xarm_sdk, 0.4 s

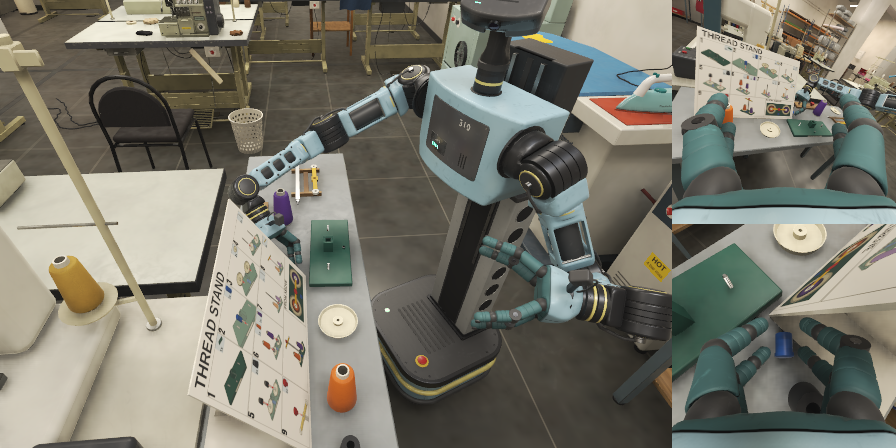R 552 -28 32, -24 66 -71, 91 41 7, 31, tips 19 -24 131, 19 24 131, -19 24 131, -19 -24 131. L 330 367 278, 73 -68 -7, -62 -70 35, 112, tips 19 66 131, 19 -66 131, -19 -66 131, -19 66 131. Base. Camera 725 631 754, -32 -68 -66, -91 42 1
right.set_servo_cartesian([551.6, -27.9, 32.2, 174.5, -44.5, 118.1])
right.set_gripper_position(239)
right.move_thumb(18.6, -23.7, 131.3)
right.move_index(18.6, 23.9, 130.9)
right.move_middle(-18.6, 24.0, 131.1)
right.move_ring(-18.6, -23.9, 131.1)
left.set_servo_cartesian([330.5, 367.4, 278.2, 101.4, -69.2, 36.2])
left.set_gripper_position(850)
left.move_thumb(18.6, 66.1, 131.0)
left.move_index(18.6, -66.1, 131.0)
left.move_middle(-18.6, -66.1, 131.0)
left.move_ring(-18.6, 66.2, 131.0)
base.move(0.0, 0.0, 0.0)

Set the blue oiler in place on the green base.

right.set_servo_cartesian([550.9, -26.8, 30.6, 174.5, -44.5, 118.1])
right.set_gripper_position(161)
right.move_thumb(18.6, -18.7, 131.3)
right.move_index(18.6, 19.9, 130.9)
right.move_middle(-18.6, 20.0, 131.1)
right.move_ring(-18.6, -19.9, 131.1)
left.set_servo_cartesian([330.4, 367.2, 278.3, 101.4, -69.2, 36.2])
base.move(-0.1, 0.0, 0.0)
